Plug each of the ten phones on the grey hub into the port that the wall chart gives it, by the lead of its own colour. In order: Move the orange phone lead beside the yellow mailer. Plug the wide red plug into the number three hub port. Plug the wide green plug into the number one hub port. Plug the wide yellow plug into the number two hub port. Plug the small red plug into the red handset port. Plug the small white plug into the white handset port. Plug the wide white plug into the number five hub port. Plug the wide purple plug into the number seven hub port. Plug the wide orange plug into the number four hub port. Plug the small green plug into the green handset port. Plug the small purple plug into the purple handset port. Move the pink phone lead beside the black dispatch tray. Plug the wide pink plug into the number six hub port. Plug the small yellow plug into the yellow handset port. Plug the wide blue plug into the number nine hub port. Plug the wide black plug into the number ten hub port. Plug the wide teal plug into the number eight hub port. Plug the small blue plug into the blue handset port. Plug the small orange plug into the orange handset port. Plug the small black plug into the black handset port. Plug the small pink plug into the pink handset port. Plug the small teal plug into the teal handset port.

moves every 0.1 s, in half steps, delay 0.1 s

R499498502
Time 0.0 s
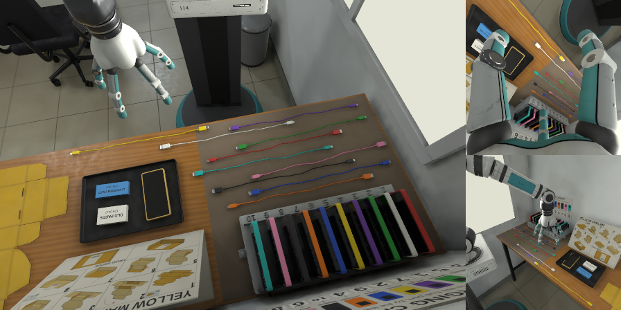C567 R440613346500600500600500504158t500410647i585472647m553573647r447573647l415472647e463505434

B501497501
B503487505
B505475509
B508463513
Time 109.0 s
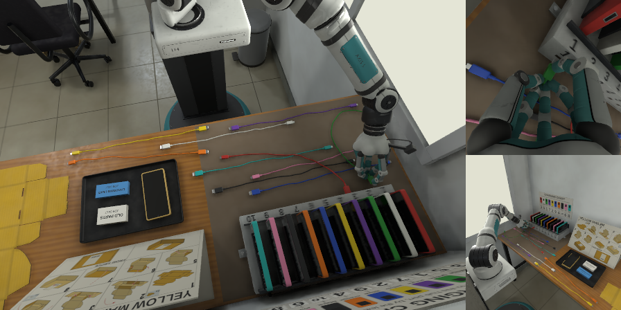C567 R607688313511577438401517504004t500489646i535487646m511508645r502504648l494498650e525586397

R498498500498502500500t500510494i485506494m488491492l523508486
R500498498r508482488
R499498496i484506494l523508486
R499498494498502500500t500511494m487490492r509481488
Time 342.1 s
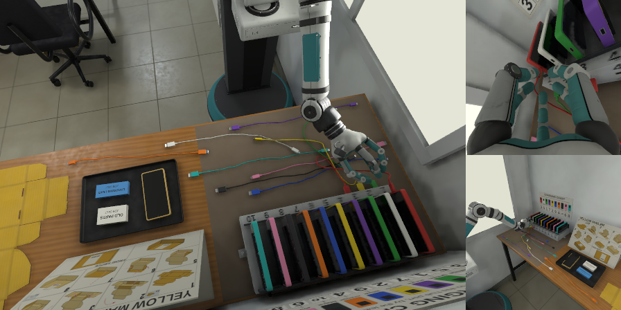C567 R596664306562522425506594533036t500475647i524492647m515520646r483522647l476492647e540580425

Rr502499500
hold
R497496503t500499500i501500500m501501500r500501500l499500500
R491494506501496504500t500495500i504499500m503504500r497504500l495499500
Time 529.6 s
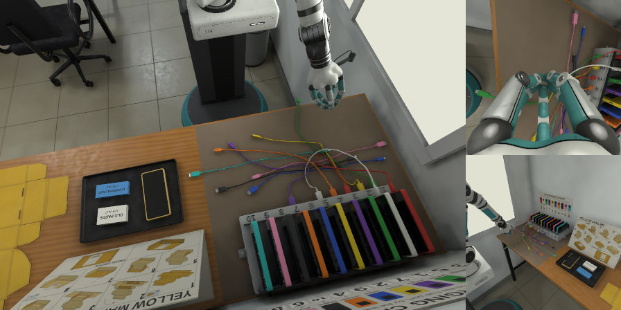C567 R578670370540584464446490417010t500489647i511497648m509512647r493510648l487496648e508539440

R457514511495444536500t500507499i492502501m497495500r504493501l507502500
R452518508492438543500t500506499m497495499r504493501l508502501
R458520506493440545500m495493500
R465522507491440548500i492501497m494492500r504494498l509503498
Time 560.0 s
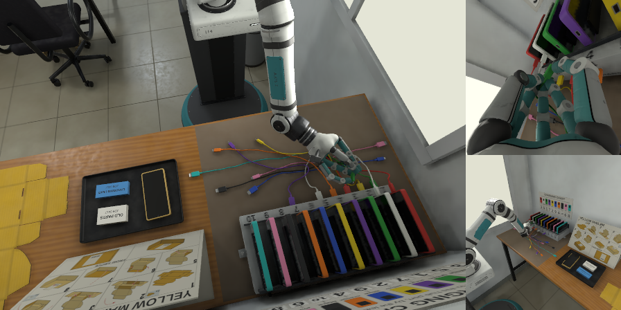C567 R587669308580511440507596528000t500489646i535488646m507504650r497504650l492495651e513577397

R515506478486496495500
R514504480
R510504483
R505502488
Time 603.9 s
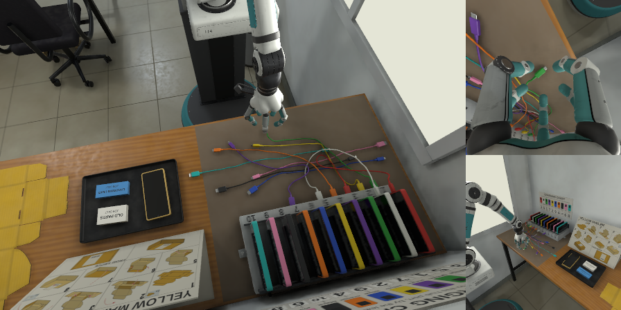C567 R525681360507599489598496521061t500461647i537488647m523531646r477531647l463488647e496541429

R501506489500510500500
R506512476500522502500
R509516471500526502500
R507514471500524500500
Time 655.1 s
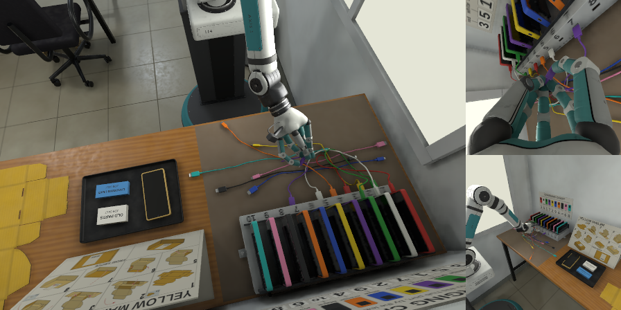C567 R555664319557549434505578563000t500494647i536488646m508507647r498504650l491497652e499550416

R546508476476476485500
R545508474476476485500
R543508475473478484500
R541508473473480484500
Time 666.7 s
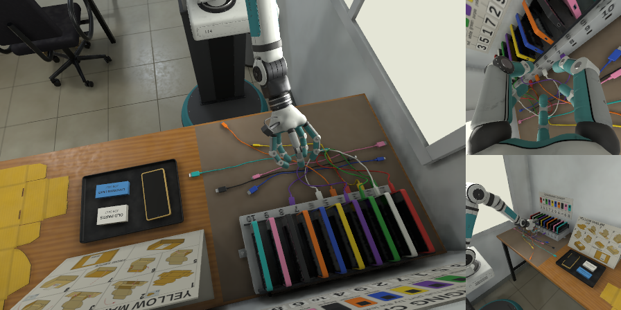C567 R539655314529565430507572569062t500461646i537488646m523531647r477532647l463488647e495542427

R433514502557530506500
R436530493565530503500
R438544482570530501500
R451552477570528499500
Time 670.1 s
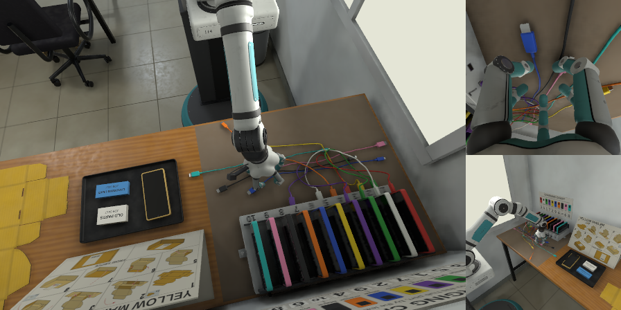C567 R525687314527596496543492590062t500461646i536488646m523531647r477532647l463488647e493566398

R497486513
R497474505500498502500
R484472504500490508500
R469478508502482516500
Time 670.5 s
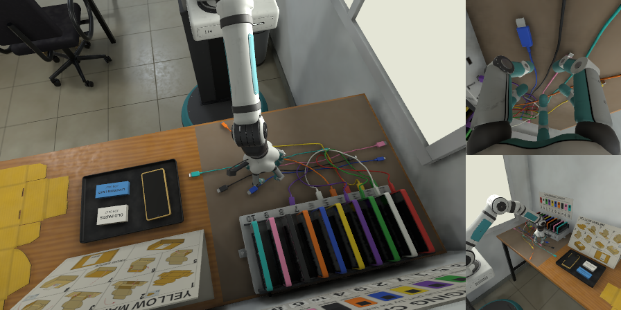C567 R524684316526596496542492591062t500461646i537488646m523531647r477532647l463488647e493564399

R463480509501478520500
R465482509501478520500
R479488507
R490494502501496504500
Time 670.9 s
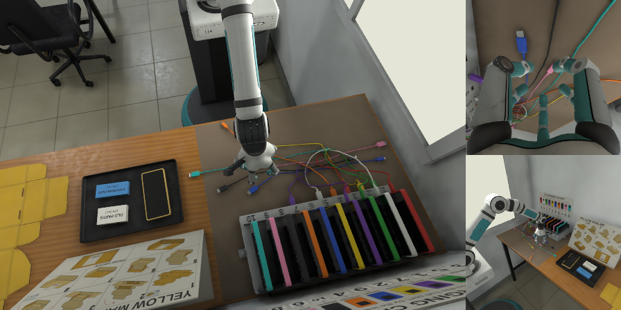C567 R517680317513599500528497596062t500461646i537488646m523531647r477532647l463488647e493562401

hold
R499498502
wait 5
R499500502
hold
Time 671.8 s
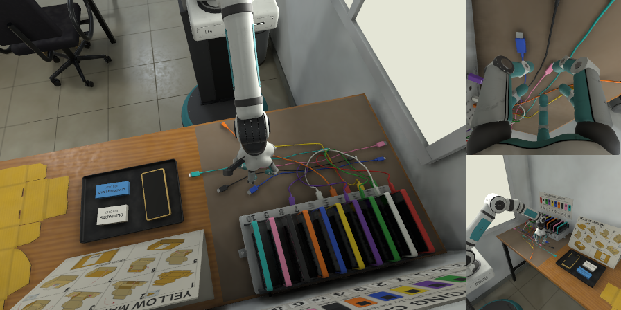C567 R516680317512599500528496596062t500461646i537488646m523531647r477532647l463488647e493562401

hold
hold
R517504502499502496500
R535510502500504492500
R544512502500504490500
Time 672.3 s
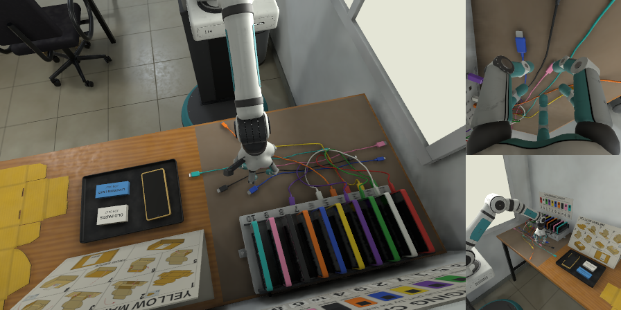C567 R518681318513599500528496596062t500461646i537488646m523531647r477532647l463488647e493562401

R543512500499504488500
R542510502499504488500
R538512503500504490500
R523514502501504494500
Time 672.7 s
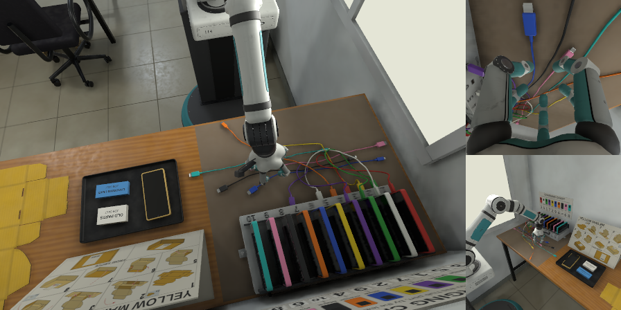C567 R528684317521598499531494595062t500461646i537488646m523531647r477532647l463488647e496564400

R506514501
R498512500500500498500
R498510500
hold
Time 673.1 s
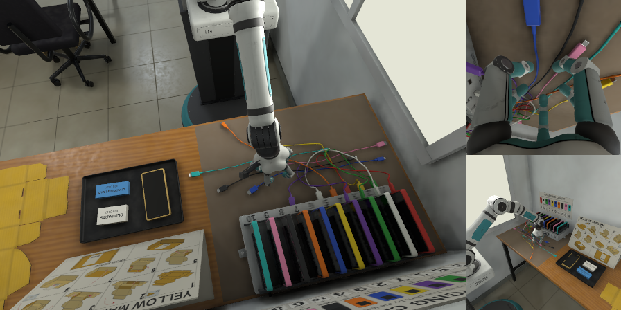C567 R531688317524597499532493594062t500461646i537488646m523531647r477532647l463488647e497567398

hold
hold
R499498494
R501498485
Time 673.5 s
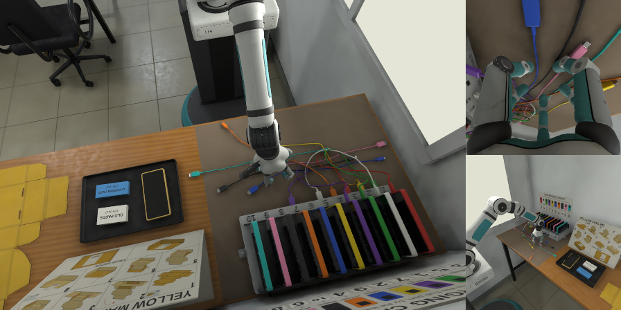C567 R531688317524597499532493595062t500461646i537488646m523531647r477532647l463488647e497567398

R502498481
R502496481
R500486490
R494476499
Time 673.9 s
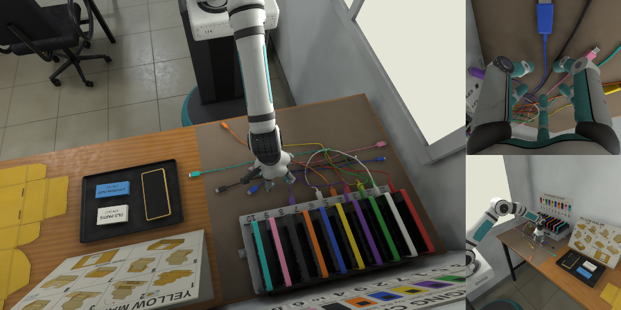C567 R532687313524597499532493594062t500461646i537488646m523531647r477532647l463488647e497569396

R477474508499496504500
R458480514500492508500
R450482516499492511500
R449484517499492511500
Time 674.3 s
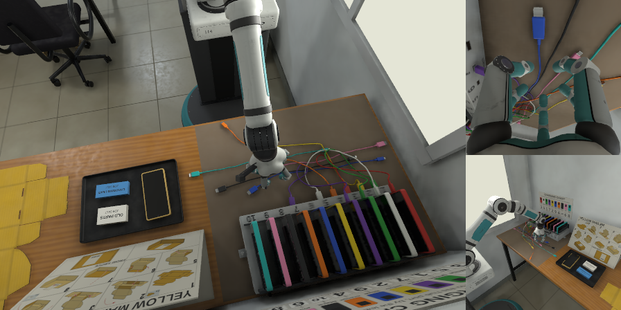C567 R525683315519598500528495596062t500461646i537488646m523531647r477532647l463488647e495565399

R450484516500490510500
R452486516500490510500
R469490510
hold
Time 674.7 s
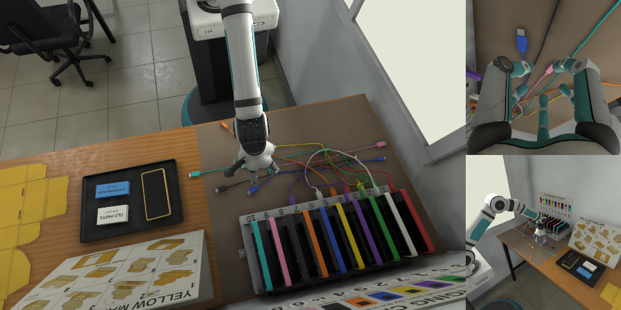C567 R515680318513599500523497597062t500461646i537488646m523531647r477532647l463488647e492561402

R498498500500500502500
hold
hold
hold
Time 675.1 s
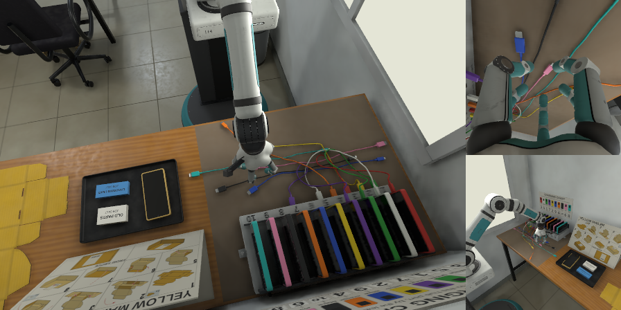C567 R515680318512599501523497597062t500461646i537488646m523531647r477532647l463488647e493561401

R508510506501500498500
R519522512501498496500
R519524512501498496500
R513518509
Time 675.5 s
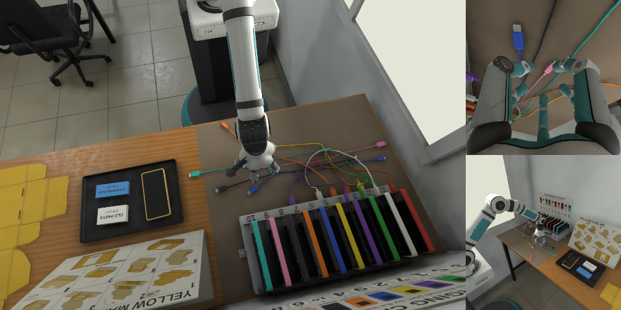C567 R518684319514599501522496598062t500461646i537488646m523531647r477532647l463488647e493562401

R505518505500500498500
R500520502
R499520502
R499518502
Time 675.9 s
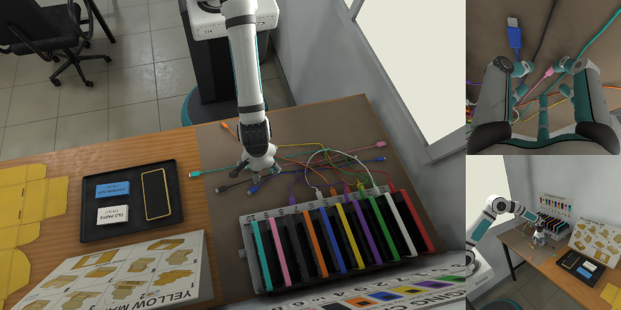C567 R519688320515599501522495598062t500461646i536489646m523531647r477532647l463488647e494565399

R499514502
Ri502499502
Ri503498503
hold
Ri504497504
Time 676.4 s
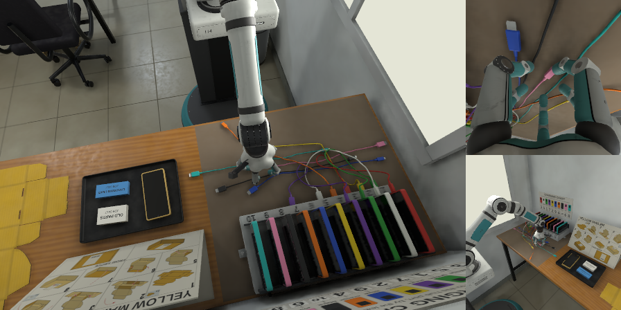C567 R519689320514599501522496598062t500461646i534490644m523531647r477532647l463488647e494565399

R499510504i505497504
R497510503i505496505
R497510503i506496505
Ri508495505
hold
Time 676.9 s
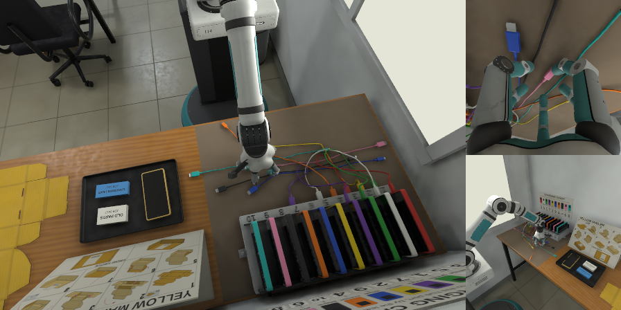C567 R518689320513599501522496598062t500461646i533490645m523531647r477532647l463488647e494565399

Ri510494504
Ri510494504
Ri510494504
Rt500501500i504497502m499499500r501498500l502500500
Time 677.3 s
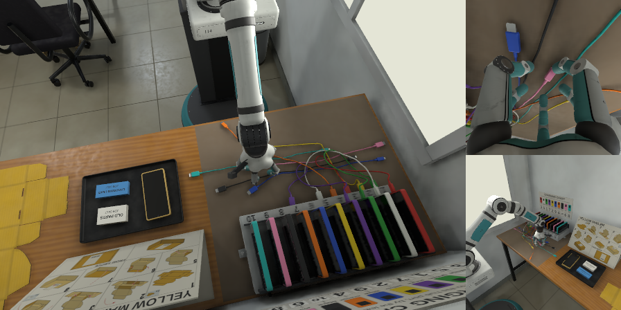C567 R518689320513599501522496598062t500461646i535489646m523531647r477532647l463488647e494565399

Rt500505500i501499501m497496500r503496500l506501500
Ri500499500r503496500
Rt500505500m497496500r503496500l505502500
Rt500505500i502499501m497496500r503496500l506502500
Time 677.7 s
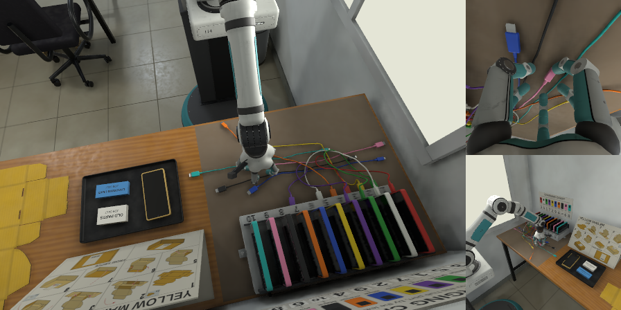C567 R518689320513599501522496598052t500466646i535490645m520528647r480528647l468489647e494565399

Rt500505500i503498502m497496500r503496500l505502500
Rt500505500i503498502m497496500r503496500l506502500
Rt500505500m497496500r503496500l506502500
Rt500505500m497496500r503496500l506502500
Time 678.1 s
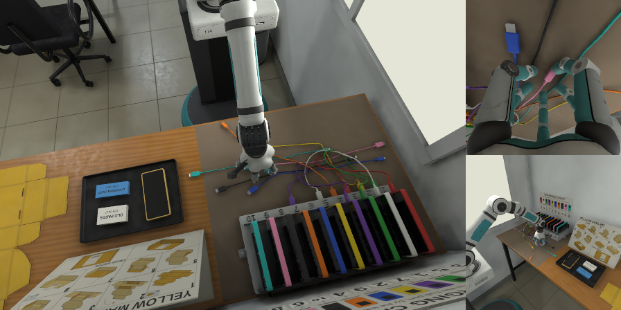C567 R518689320513599501522496598041t500472646i535490645m517523647r483523647l475492647e494565399

Rt500505500m497496500r503496500l506502499
Rt500505500m497496500r503495500l506502499
Rt500505500m497496500r503495500l506502500
Rt500505500m497496500r503495500
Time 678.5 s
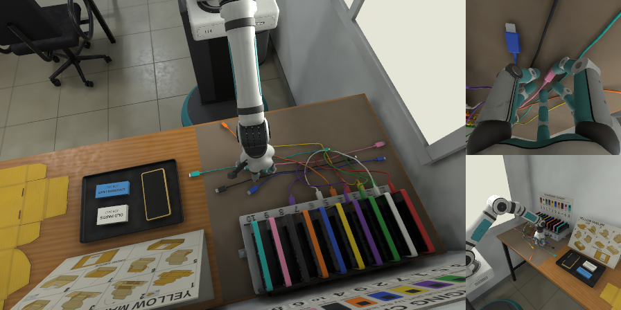C567 R518689320514599501522496598030t500478646i535489645m514519647r486518647l481494647e494565399

Rt500505500m497495500r503495500l505502500
Rt500505500m497495500r504495500l506502500
Rt500505500m496495500r504495500l506502500
Rt500505500m496495500r504495500l506502500
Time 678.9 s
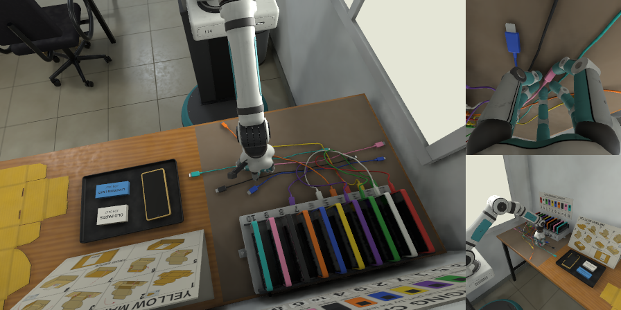C567 R518689320514599501522496598017t500484647i535489645m510514647r490513647l487496647e494565399

Rt500505500m496495499r504495499l506502499
Rt500505500i503498502m496495499r504494499l507502500
Rt500505500m499499499r504494499l508503501
Rt500506500r505493499l509503500
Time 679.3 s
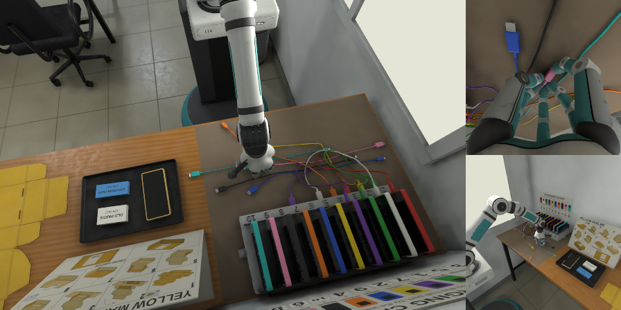C567 R519689320514599501522496598009t500488647i536489645m507511647r492511649l490497650e494565399

Rt500507499r506492500l510503498
R499508504t500508499i503498502r504494499
Rt500509499r502496497l506501498
Rt500509498m499499499r502495495l507501497
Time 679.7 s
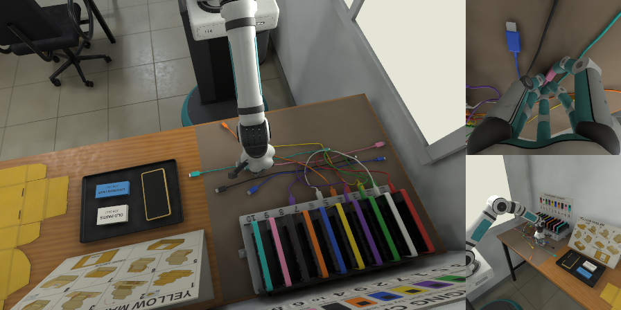C567 R519689320514599501522496598007t500492650i537489645m508511647r495511651l491499651e494565399

Rt500508495i496500500m496494497r507487495l513502494
Rt500510493i493501500m494491495r510483494l517503492
Ri493501499m493491495r510483493l518503492
Rt500511494i492502499m494491495r510483491l519503491
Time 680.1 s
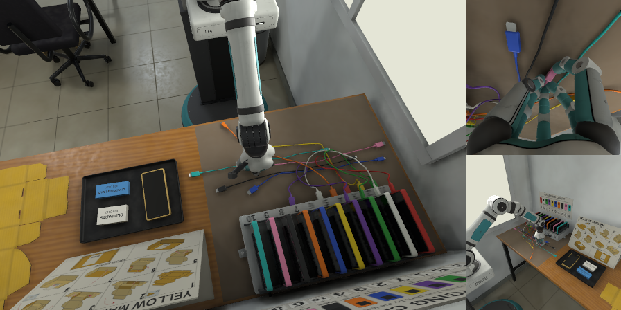C567 R519689320514599501522496598003t500493649i536489645m507510646r496509651l492500651e494565399

Rt500512493i490502498m493490494r510482490l520504490
Rt500513492i489503498m492490493r511481489l521505489
R499510504500498502500m492490493
R501512504500498508500
R501514504499498513500
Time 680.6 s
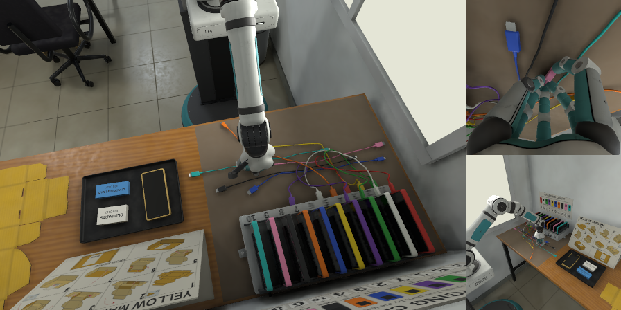C567 R519689320512599501521496598002t500493648i536489645m507509646r497508651l492499651e495565399

R501514504499498513500
R501514504499500513500
R499514504499500511500
R497514505499498506500
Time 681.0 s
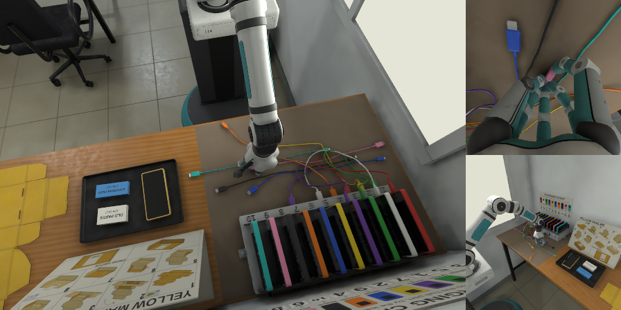C567 R519690320501600500521500598002t500493648i534489645m507508646r497508651l492499651e498566399

hold
hold
hold
hold
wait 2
